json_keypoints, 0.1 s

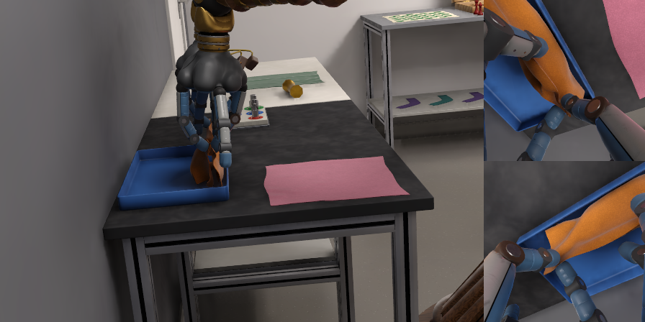R 727 -7 898, 14 0 -99, 96 25 13, 0, tips 0 -21 176, 115 0 177, 0 -2 173, -116 0 177. L 711 187 901, 13 0 -99, -96 -25 -13, 0, tips 0 7 180, 115 0 177, 0 -12 177, -115 0 177. Base. Camera 644 1527 1255, 1 -96 -28, -100 2 -9
{"right": {"points": [710.4, -6.8, 1016.9, 717.5, -9.7, 896.8, 736.7, -4.6, 899.4], "thumb": [0.0, -21.4, 175.9], "index": [115.5, -0.1, 177.2], "middle": [0.0, -2.2, 173.0], "ring": [-115.8, -0.2, 176.9]}, "left": {"points": [694.7, 186.3, 1019.7, 701.2, 184.1, 899.5, 720.4, 189.2, 902.1], "thumb": [0.0, 7.3, 180.1], "index": [115.3, 0.0, 177.0], "middle": [0.4, -12.4, 176.7], "ring": [-115.5, 0.0, 177.1]}, "base": [0.0, 0.0, 0.000]}

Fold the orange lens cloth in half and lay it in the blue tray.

{"right": {"points": [734.2, -7.0, 998.8, 742.0, -9.6, 878.7, 761.1, -4.6, 881.5], "thumb": [0.0, -17.1, 174.6], "index": [115.1, 0.0, 177.3], "middle": [-0.2, -7.3, 169.6]}, "left": {"points": [717.5, 186.1, 1001.5, 724.5, 183.9, 881.3, 743.8, 189.0, 884.0], "thumb": [0.0, -5.7, 172.3], "index": [115.1, 0.0, 177.0], "middle": [0.3, -1.6, 170.8], "ring": [-115.9, 0.0, 177.3]}, "base": [0.0, -0.1, 0.000]}
